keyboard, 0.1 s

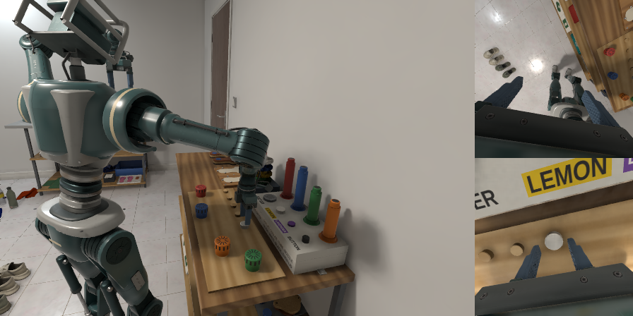R 57 533 833, 0 100 0, 29 0 -96, 50. L -524 80 1142, 0 100 0, 90 0 -44, 110. Base. Camera 583, 2 32 95, 100 -5 0

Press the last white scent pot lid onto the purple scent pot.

-
